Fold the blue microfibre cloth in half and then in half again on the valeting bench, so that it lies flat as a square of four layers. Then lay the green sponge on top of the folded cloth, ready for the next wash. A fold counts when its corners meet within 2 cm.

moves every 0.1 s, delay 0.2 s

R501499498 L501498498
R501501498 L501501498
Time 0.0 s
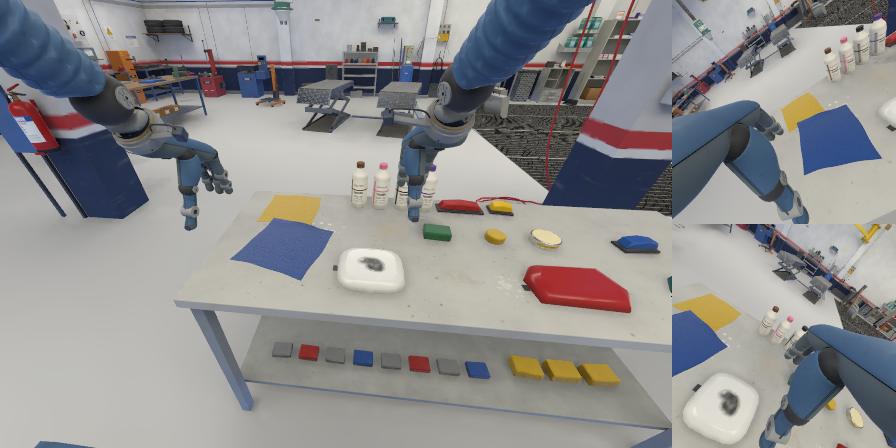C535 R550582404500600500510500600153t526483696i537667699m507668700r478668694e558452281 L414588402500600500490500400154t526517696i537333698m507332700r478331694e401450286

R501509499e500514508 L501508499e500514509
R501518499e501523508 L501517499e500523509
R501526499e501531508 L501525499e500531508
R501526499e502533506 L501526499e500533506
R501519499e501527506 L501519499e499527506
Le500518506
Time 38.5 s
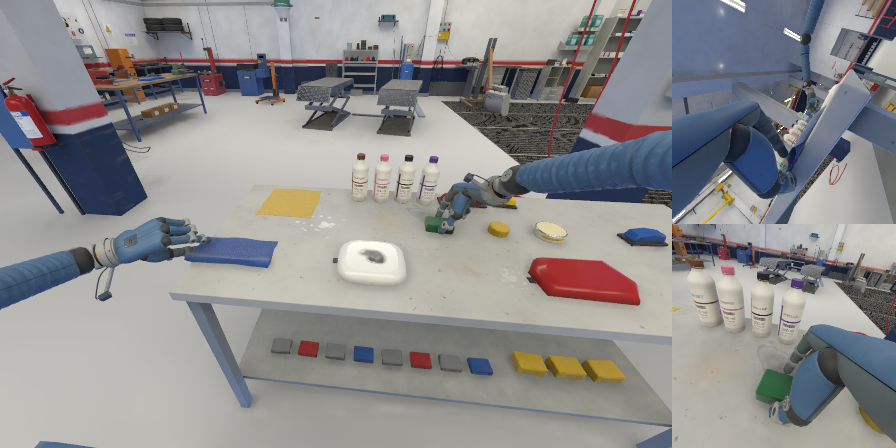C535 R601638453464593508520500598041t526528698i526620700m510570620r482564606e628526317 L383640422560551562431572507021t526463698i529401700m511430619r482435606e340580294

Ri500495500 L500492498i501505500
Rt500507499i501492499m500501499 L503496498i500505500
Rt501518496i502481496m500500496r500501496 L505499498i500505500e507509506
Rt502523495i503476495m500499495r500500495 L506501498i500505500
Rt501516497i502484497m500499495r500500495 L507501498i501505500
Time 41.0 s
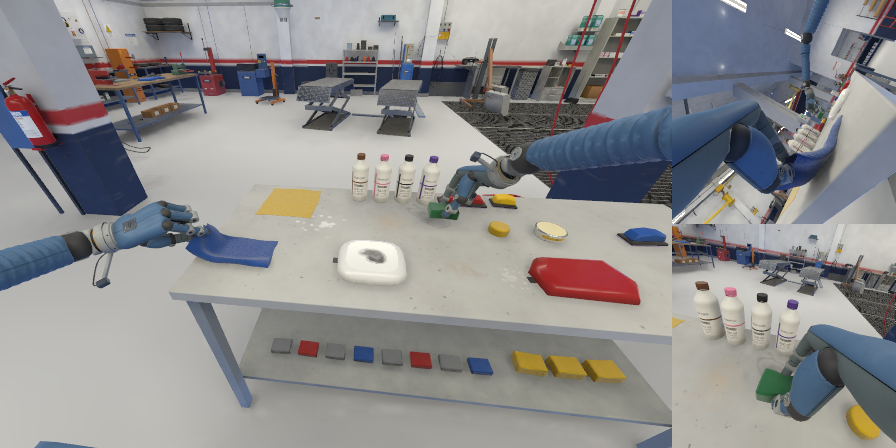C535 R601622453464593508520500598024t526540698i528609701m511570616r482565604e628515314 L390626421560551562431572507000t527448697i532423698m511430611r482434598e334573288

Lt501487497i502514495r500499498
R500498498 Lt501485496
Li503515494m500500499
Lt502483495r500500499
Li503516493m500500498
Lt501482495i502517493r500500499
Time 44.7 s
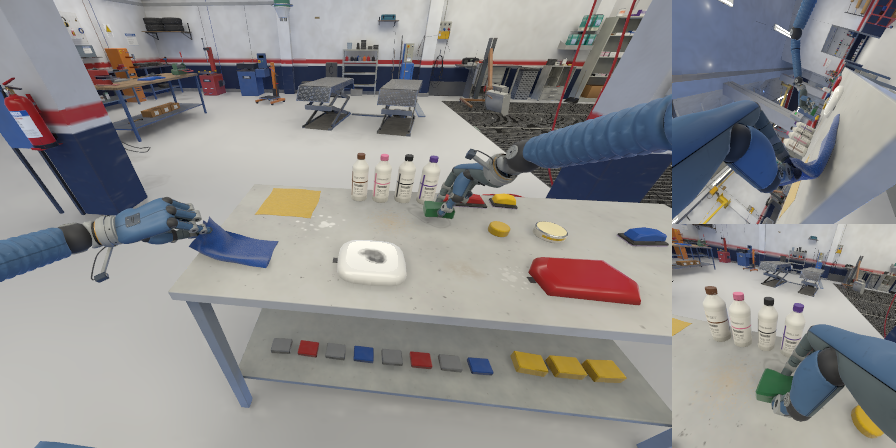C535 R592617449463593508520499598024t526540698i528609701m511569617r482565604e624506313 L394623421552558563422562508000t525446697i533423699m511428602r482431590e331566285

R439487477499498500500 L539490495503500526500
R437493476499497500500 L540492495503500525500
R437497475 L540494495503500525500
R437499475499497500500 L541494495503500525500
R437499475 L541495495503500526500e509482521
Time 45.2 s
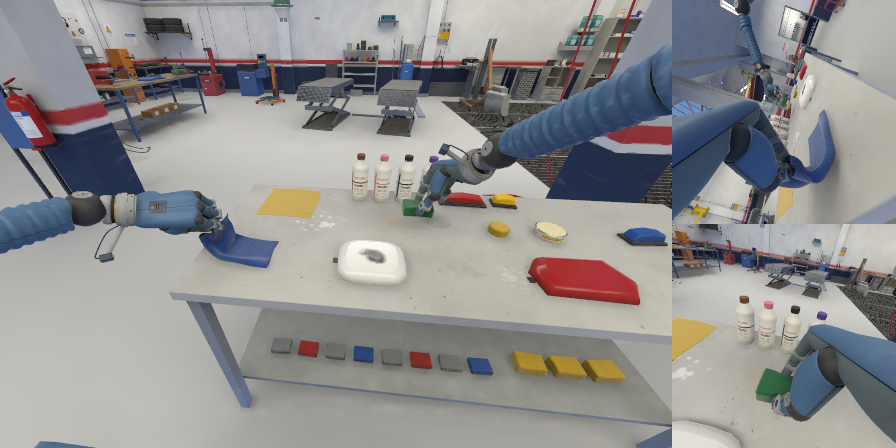C535 R568612441463593508518499598024t526540698i528609701m511569617r482565604e610491312 L408621420528571565405530508000t525445696i533423699m511428602r482431590e328556283

R437498475499497500500 L541497495503501526500
R437499475 L541501495503501526500
R437499475499497500500 L541505495503501526500
R437500475 L539509495503500526500
R437499475 L539512495503500526500
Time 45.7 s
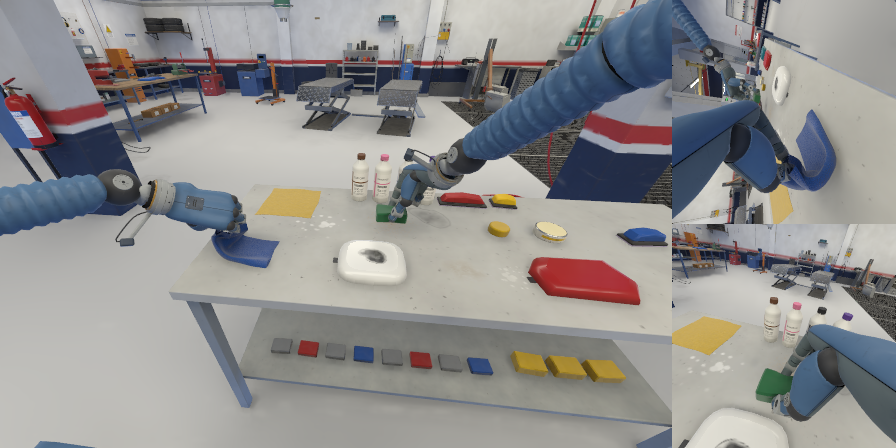C535 R544612432463593507515499599024t526539698i528609701m511569617r482565604e590482312 L421622419502574567401495509000t524445696i533423699m511428602r482431590e332547291

R437500475499498500500 L537514495503500525500e532485546
R437500475499497500500 L536515496503500523500e535491547
R437500475 L533517496502500517500
R438501475499497500500 L531519496
R442501477 L526520496
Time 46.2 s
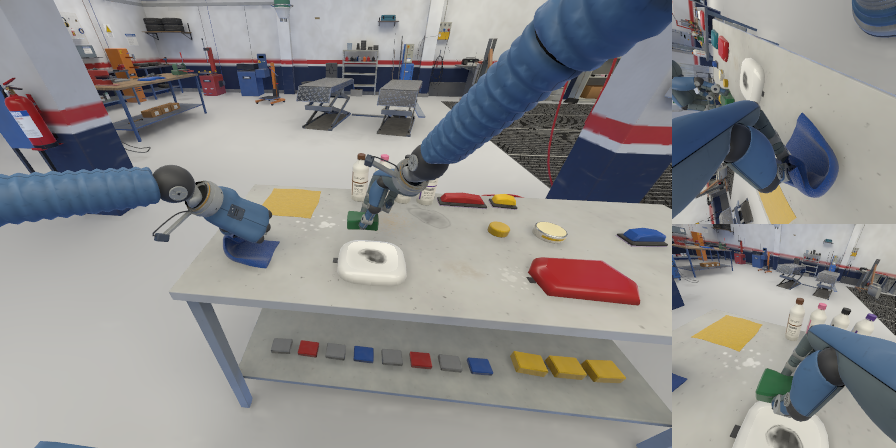C535 R519614422463593505513500599024t526539698i528609701m511569617r482565604e569478310 L434629418478569569407463508000t523445696i533422699m511428602r482431590e343542307

R449501479500498501500 L521520495
R459500483500498501500 L515517496
R470499487 L512513497
R482498492
hold
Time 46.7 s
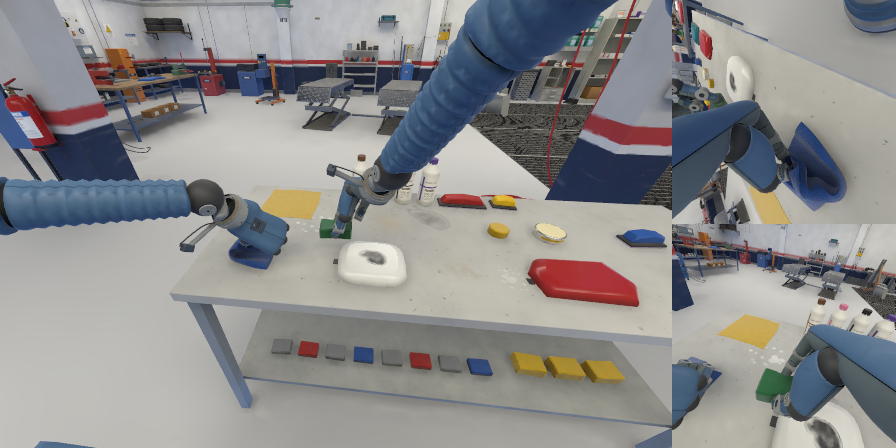C535 R500615415463593504510500599024t526539698i528609701m511569617r482565604e552477307 L441637418476568570409460508000t523444696i533423699m511428602r482431590e349544314

hold
hold
L501499498
hold
hold
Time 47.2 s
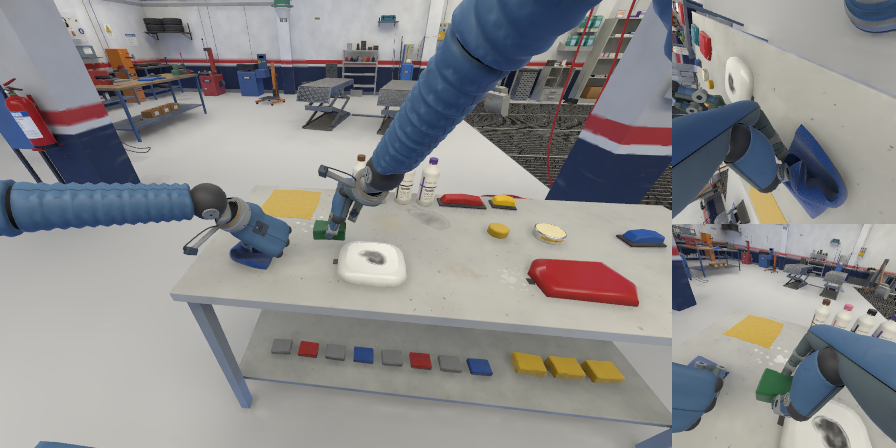C535 R497615414463593504510500600024t526539698i528609701m511569617r482565604e550477306 L442638417476568570409460508000t523444696i533423699m511428602r482431590e349544314

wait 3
L501499499
hold
hold
L503498500
L506498501
L508498502
L509498503i504527487
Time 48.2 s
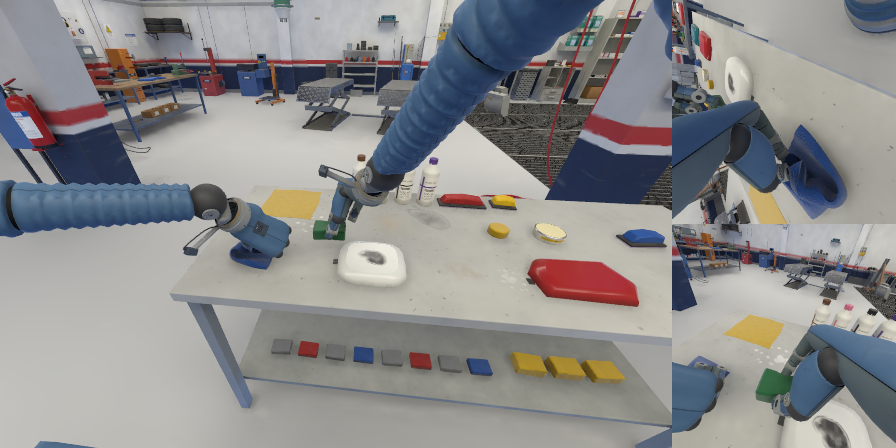C535 R497615414463593504510500600024t526539698i528609701m511569617r482565604e551477307 L443638418477568570409460508000t523444696i533423699m511428602r482431590e349544314

Lt506483495i502515493m500501504r500502504
Lt504497500i497490501m500502511r500502508
Lt504508502i498486500m500501514r500505512
Lt504511503i496478501m500501512r500503511
Li497481501m500499507r500501508
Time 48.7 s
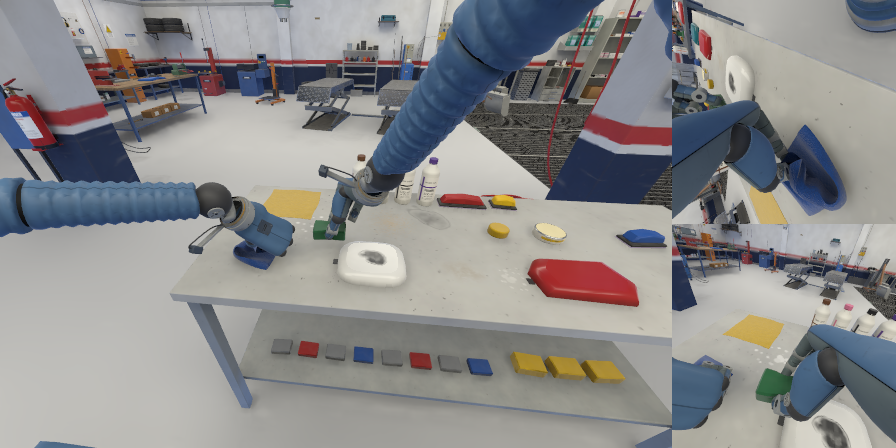C535 R497615414463593504510500600024t526539698i528609701m511569617r482565604e551477307 L445638419476568570409460508000t526444696i531414699m511430613r482434599e351544316

Lt500503501i498490501
Li500498500
hold
L501497499
L501496499
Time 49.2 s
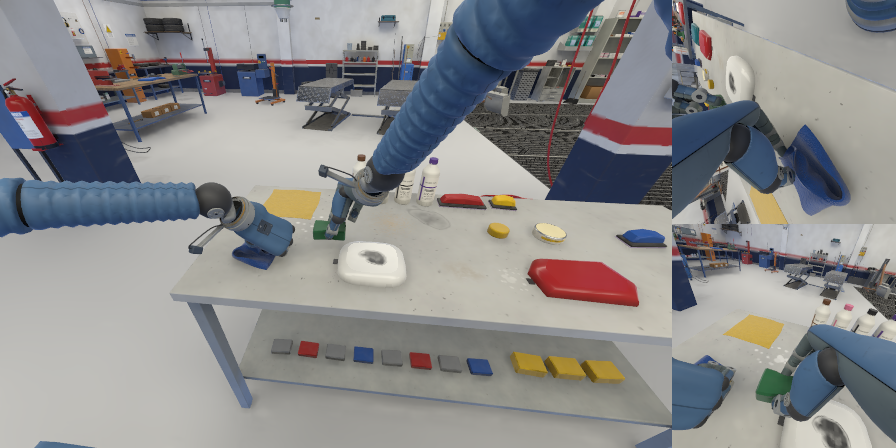C535 R497615414463593504510500600024t526539698i528609701m511569617r482565604e551477307 L445638419477568570409460508014t526453698i529397700m511430620r482435606e351544316

L501495499
L501494498
L501491498
L501488498
L499481498
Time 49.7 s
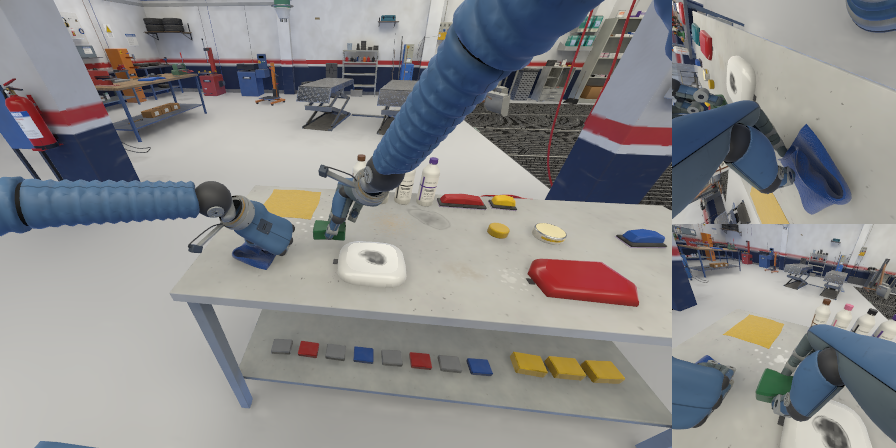C535 R497615414463593504510500600024t526539698i528609701m511569617r482565604e551477307 L445637419477568570409460508013t526453698i529398700m511430620r482435606e351544316

L496475497
L492469496
L487468495e492493491
R501499498501500499500 L486473495
L487481496
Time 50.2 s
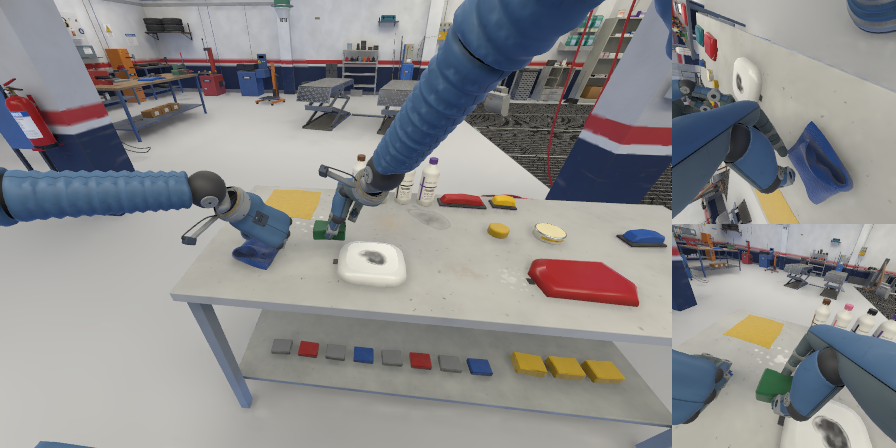C535 R497615414462593504510500600024t526539698i528609701m511569617r482565604e551477307 L442628418477568570409460508013t526453698i529398700m511430620r482435606e348540313

L491488497
R501498499
hold
hold
hold
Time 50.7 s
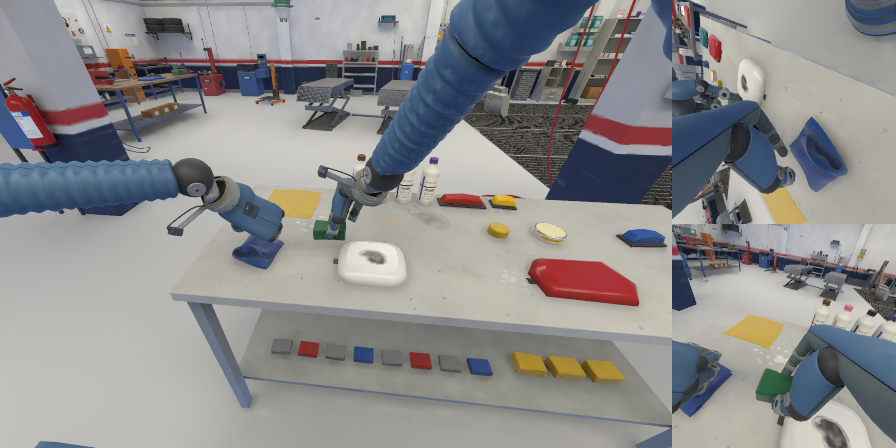C535 R497615414463593504510499600024t526539698i528609701m511569617r482565604e550476306 L439623417477568570409460508013t526453698i529398700m511430620r482435606e346539310

hold
L496498501497500498500
L491498503493500495500
L483497507488499492500
L478497508485499490500
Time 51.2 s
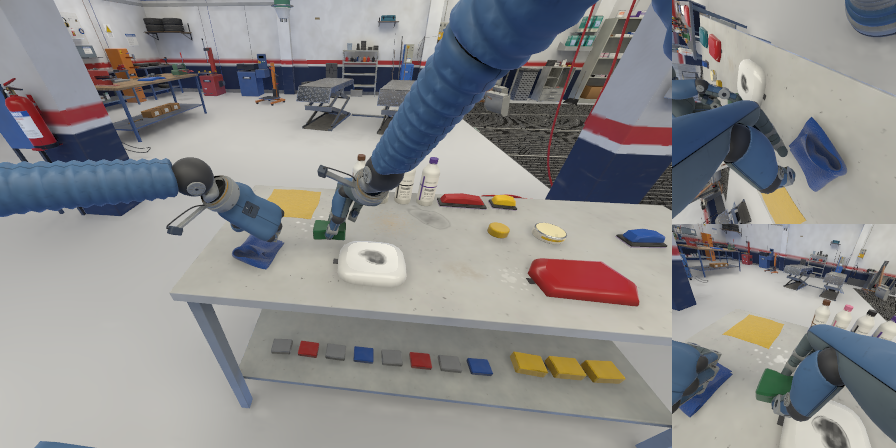C535 R497615414463593504510499600024t526539698i528609701m511569617r482565604e550476306 L438623418478570568408462509013t526453698i529398700m511430620r482435606e346538310

L475498508483499489500
L476500507482499488500
L478504503482498487500
L482508498483498488500
L489512491487498491500
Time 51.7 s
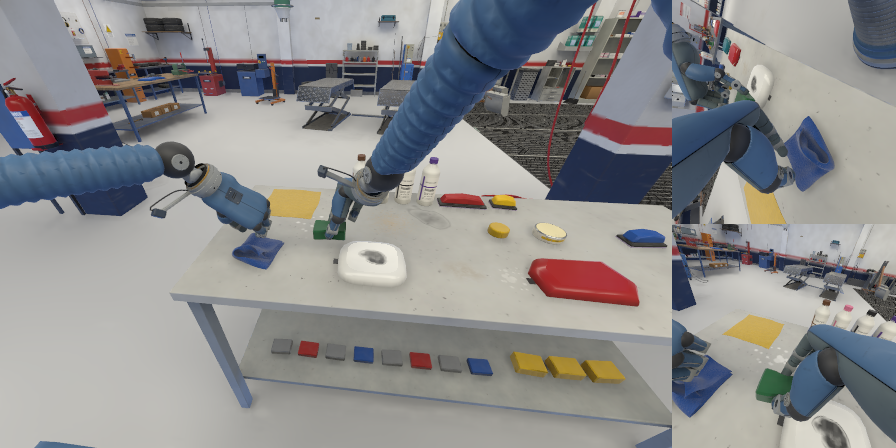C535 R497615414463593504510499600024t526539698i528609701m511569617r482565604e550476306 L429625419489586550403479515013t526453698i529398700m511430620r482435606e345540309

L496515485493499496500
L500516480
L502517478
L503518479e495510495
L503518480e497511496
